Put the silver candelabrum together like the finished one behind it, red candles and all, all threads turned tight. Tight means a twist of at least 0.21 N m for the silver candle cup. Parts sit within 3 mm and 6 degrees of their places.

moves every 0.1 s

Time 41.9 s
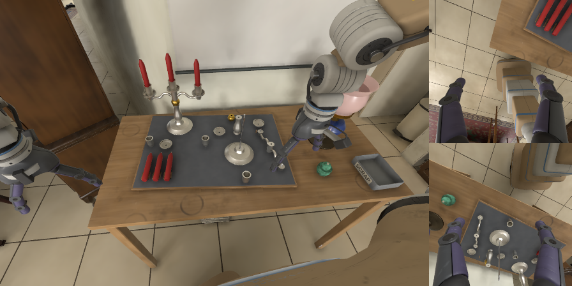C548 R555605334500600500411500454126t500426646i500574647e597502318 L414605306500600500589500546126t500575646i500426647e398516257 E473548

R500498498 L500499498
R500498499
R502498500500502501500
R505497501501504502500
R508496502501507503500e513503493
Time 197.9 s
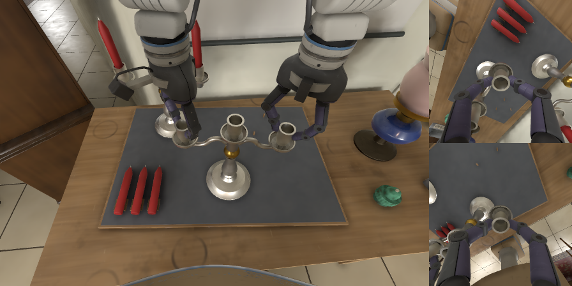C554 R536574313500600500579500438022t500480645i500519646e583486286 L486574315500600500449500586022t500520645i500481646e440485283 E499554

R498498499500556500500 L500498498500556500500
R498498499500556500500 L499498498500556500500
R498498499500557500500 L499498498500557500500
R498498499500556500500e500506506 L500498499501556500500
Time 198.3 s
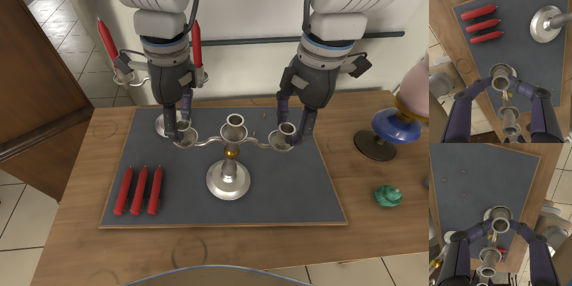C554 R535574313500600500507500400022t500480645i500519646e583489289 L486574315500600500529500596022t500520645i500481646e442482280 E499554

R499498499500557500500 L500498499501557500500e504498496
R499498499500556500500e499503503 L499498498500556500500e501501500
R499498500500557500500e498500500 L499498499500557500500e501501502
R499498500500557500500 L500498499500556500500e501501501
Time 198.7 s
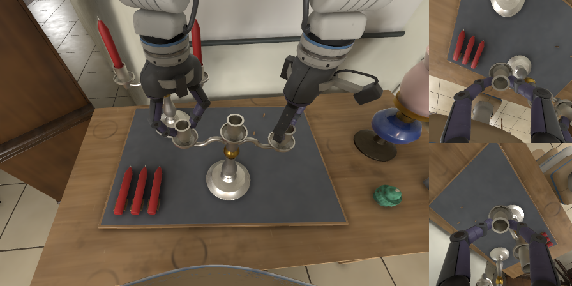C554 R535574314500600500430500428022t500480645i500519646e584490290 L486574315500600500591500541022t500520645i500481646e443481279 E499554

R499498499500556500500e499501501 L500498499500556500500e501501501
R499498499500557500500e499499500 L500498499500557500500e500502502
R499498499500556500500 L500498499500556500500
R500498499500557500500e500500500 L499498499500557500500e501501500
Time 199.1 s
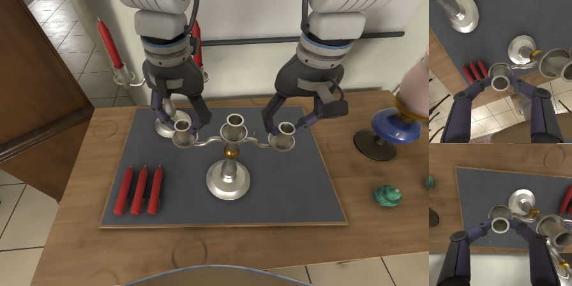C554 R536574314500600500400500504022t500480646i500519646e584491290 L486574316500600500592500460022t500520645i500481646e444481278 E499554

R500498499500556501500e500498499 L499498499500556500500e499502503
R500498499500556500500 L499498499500556500500
R500498499500552500500 L500498499500552500500
R500498499500534500500 L500498499500534500500
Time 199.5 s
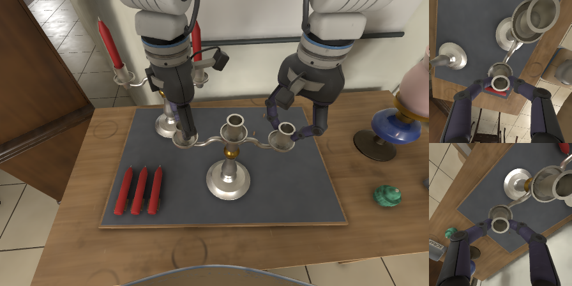C554 R536574314500600500435500576022t500480646i500519646e584492291 L486575316500600500533500406022t500520645i500481646e445481278 E499554

R500498499500512500500
L499498499
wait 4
L499497499
hold
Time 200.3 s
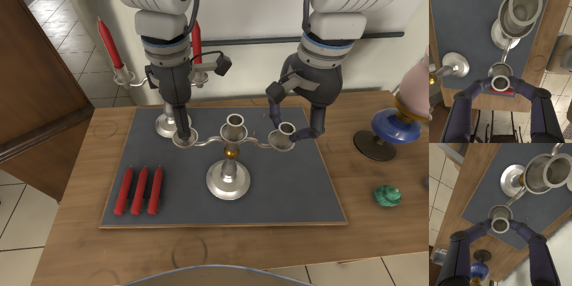C554 R536574314500600500443500582022t500480646i500519646e584492292 L486574316500600500524500403022t500520645i500481646e445480277 E499554

hold
Rt500512496i500482493 Lt500488496i500517494
Rt500504499i500494498 Lt500496499i500506498
Rt500499500i500501500 Lt500501500i500499500
Rt500497500i500503500 Lt500503500i500497500
Rt500495500i500505500 Lt500505500i500495500
Rt500493500i500507500 Lt500506500i500494500
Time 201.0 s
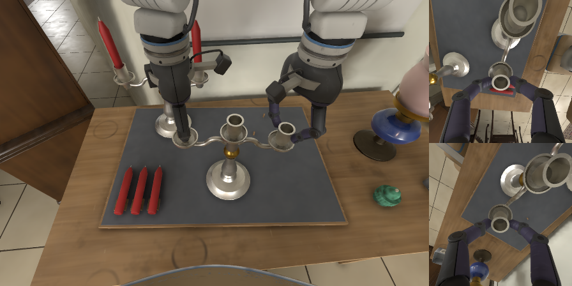C554 R536574314500600500443500582031t500475646i500523647e584492292 L486574316500600500524500403031t500525646i500477646e445480277 E499554

Rt500496500 Lt500504500
Ri500503500
R499499499500497500500 L500499499500497500500
R499499498500477500500e497496497 L500499499500477500500
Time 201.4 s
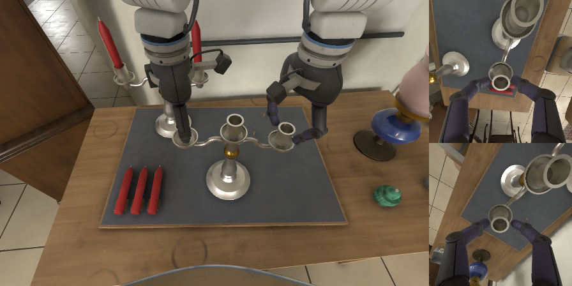C554 R536574314500600499438500579038t500472646i500527647e584492292 L486574316500600500529500404038t500528646i500473646e445480277 E499554

R499499498501456500500 L499499499500456500500
R498499498501446500500 L499499498500447499500
R498499498500444500500 L499499498500444500500
R499499498500444500500e496493495 L499499498500444500500
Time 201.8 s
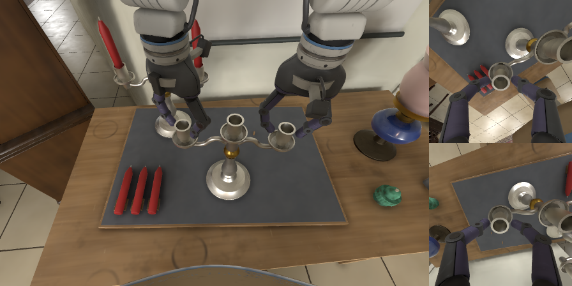C554 R535574314500600500401500512038t500472646i500527647e584490290 L486574316500600500588500453038t500528646i500473646e442483281 E499554

R499499498500443500500 L500499499500444500500
R499498498500443500500 L500499498500444500500
R500498499500444500500 L499499498500444500500
R500499499501445500500e495493494 L499498499500445500500
